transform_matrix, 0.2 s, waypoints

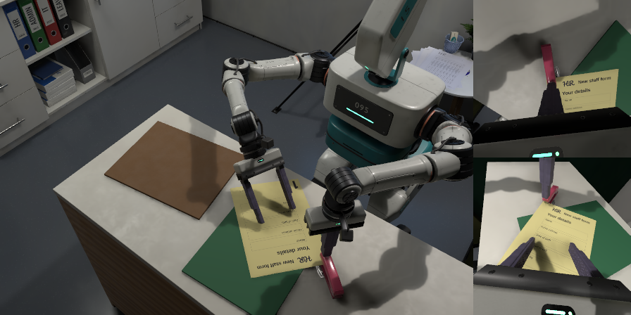R 569 30 33, 20 68 -71, 96 -29 0, 90. L 581 209 53, 0 0 -100, 83 -55 0, 0. Base. Camera 1146 480 1026, -47 -50 -73, -71 70 -1
right matrix: 0.207 0.957 0.203 0.569 0.675 -0.290 0.678 0.030 0.708 -0.003 -0.706 0.033; gripper: 0.090
left matrix: 0.551 0.834 -0.001 0.581 0.834 -0.551 -0.002 0.209 -0.002 0.001 -1.000 0.053; gripper: 0.000
base: 0.000 0.000 0.000

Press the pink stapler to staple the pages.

right matrix: 0.206 0.957 0.204 0.569 0.675 -0.290 0.678 0.030 0.708 -0.002 -0.706 0.036
left matrix: 0.551 0.835 0.000 0.582 0.835 -0.551 -0.002 0.210 -0.002 0.001 -1.000 0.039
